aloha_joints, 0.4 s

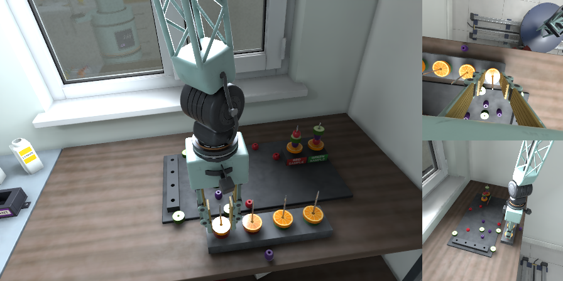R joints 21 45 127 0 9 -53, 593 -214 77, 0 0 -100, -53 85 0, 45. Torso joints 234. Base. Camera 218 -412 659, 69 38 -61, 43 -90 -7
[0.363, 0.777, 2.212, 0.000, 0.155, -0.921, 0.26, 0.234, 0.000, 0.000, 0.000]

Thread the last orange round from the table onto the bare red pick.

[0.362, 0.790, 2.214, 0.002, 0.137, -0.923, 0.23, 0.234, 0.000, 0.000, 0.000]
